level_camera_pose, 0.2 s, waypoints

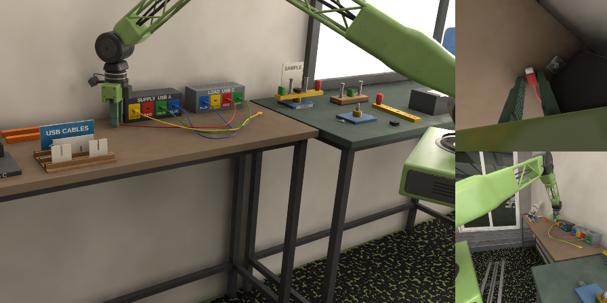R -310 492 1488, 0 100 0, 15 0 99, 25. Base. Camera 490, 2 35 94, 100 -5 0
R422623622500600500515500599025 B500500500

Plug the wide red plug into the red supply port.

R423623622500600500515500599000
